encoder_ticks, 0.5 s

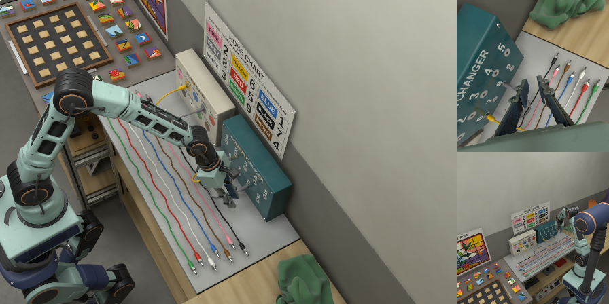R joints 10 25 -20 106 -4 28 29, 519 -301 134, 25 -33 -91, -80 -60 0, 24. Torso joints 316. Base. Camera -12 -875 1543, 37 42 -83, 81 -58 6
2167,2331,1821,3255,1998,2366,2383,24,316,0,0,2048

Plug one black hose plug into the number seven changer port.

2141,2480,1688,3126,2036,2452,2641,24,316,0,0,2048
